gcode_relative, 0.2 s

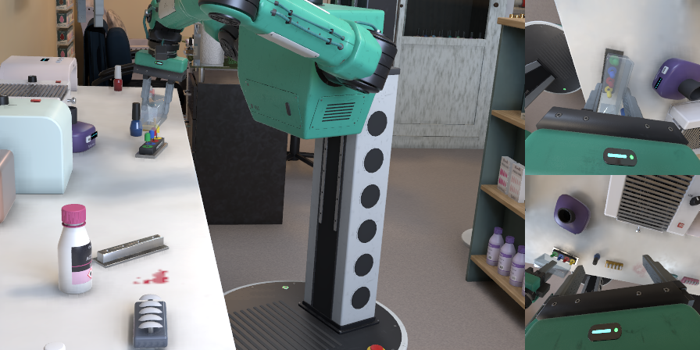R 471 -334 1060, 0 0 -100, 0 -100 0, 110. L 412 -74 888, 8 -11 -99, 78 -61 13, 38. Base. Camera 1091 1422 1218, -53 -80 -28, -84 54 5

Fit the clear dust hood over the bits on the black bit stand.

T2 G91 G1 X-0.7 Y-0.9 Z-19.0 A0.0 B0.0 C0.0 S31.3
